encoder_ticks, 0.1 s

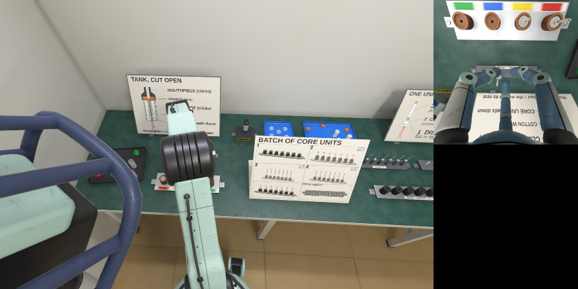R joints -16 24 94 -3 53 -43, 475 140 134, -2 0 -100, 49 87 -1, 20, tips 0 -18 147, 16 9 146, -15 9 147. Torso joints 218. Base. Camera -38 -29 996, 54 4 -84, 6 -100 -2
1867,2326,3121,2012,2652,1561,20,0,-18,147,16,9,146,-15,9,147,218,0,0,2048

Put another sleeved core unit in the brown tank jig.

1901,2382,3024,2016,2686,1524,20,0,-18,147,16,9,146,-16,9,146,218,0,0,2048
